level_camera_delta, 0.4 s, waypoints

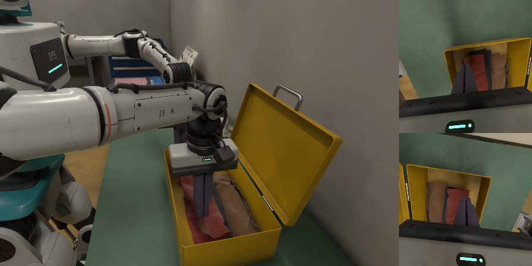R 17 393 380, 2 100 0, -97 2 -23, 3. L -47 405 607, 2 100 1, 97 -2 23, 3. Base. Camera 511, 1 46 89, 100 -3 0

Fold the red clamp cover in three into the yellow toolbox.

R503518501500500500501 L501517501500500500497 B500500500
